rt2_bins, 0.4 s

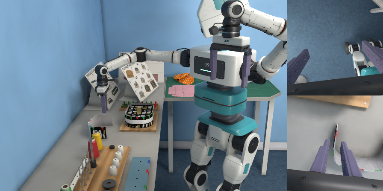R 499 -514 105, 0 0 -100, 70 72 0, 26. L 430 330 463, 0 0 -100, 0 -100 0, 128. Base. Camera 1321 965 790, -57 -75 -34, -78 62 -4

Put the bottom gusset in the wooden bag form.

0 129 128 112 128 128 128 204 128 128 128 128 128 128 0 128 128 128
